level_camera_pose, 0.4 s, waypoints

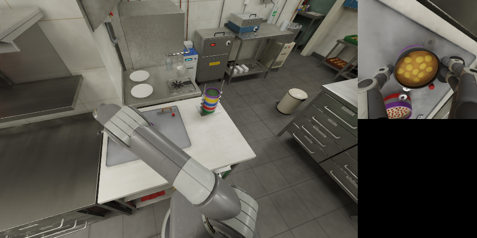R -403 792 528, -7 98 21, -58 -21 79, 117, tips 0 -72 176, 30 68 178, 0 69 178, -30 121 161. Base. Camera 1688, 0 77 64, 100 0 0
R399698382493598521442479579117t500500500i500500500m500500500r500500500 B500500500

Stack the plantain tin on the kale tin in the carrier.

R399698382493598521442479578107t500505500i500492500m500494500r500504497
